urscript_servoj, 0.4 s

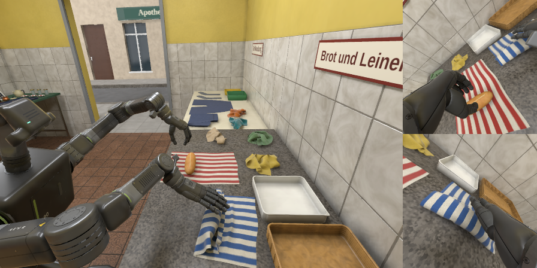R joints 114 9 -100 81 -119 80 -93, 630 12 50, 11 -2 -99, 97 -20 11, 29, tips 55 104 74, 27 143 97, 4 153 102, -18 145 97, -40 123 86. L joints -44 120 79 98 90 -76 35, 549 301 183, 0 0 -100, -100 9 0, 32, tips 15 -23 124, 21 -70 125, 4 -70 125, -13 -71 122, -28 -73 110. Torso joints 171. Base. Camera 635 -550 604, 2 91 -41, 100 -3 -3
servoj([1.9978, 0.1587, -1.7453, 1.4094, -2.0731, 1.4006, -1.6173]) # right
rq_move(177) # right
set_thumb([0.055, 0.104, 0.074]) # right
set_index([0.027, 0.143, 0.097]) # right
set_middle([0.004, 0.153, 0.102]) # right
set_ring([-0.018, 0.145, 0.097]) # right
set_little([-0.040, 0.123, 0.086]) # right
servoj([-0.7677, 2.1030, 1.3838, 1.7180, 1.5690, -1.3340, 0.6063]) # left
rq_move(171) # left
set_thumb([0.015, -0.023, 0.124]) # left
set_index([0.021, -0.070, 0.125]) # left
set_middle([0.004, -0.070, 0.125]) # left
set_ring([-0.013, -0.071, 0.122]) # left
set_little([-0.028, -0.073, 0.110]) # left
set_torso([0.171])
set_base([0.000, 0.000, 0.0000])

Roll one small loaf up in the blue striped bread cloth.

servoj([1.9702, 0.1544, -1.7415, 1.3872, -2.0414, 1.3978, -1.6291]) # right
set_middle([0.004, 0.154, 0.102]) # right
set_ring([-0.018, 0.144, 0.097]) # right
set_little([-0.040, 0.123, 0.085]) # right
servoj([-0.7671, 2.1025, 1.3840, 1.7192, 1.5689, -1.3345, 0.6068]) # left
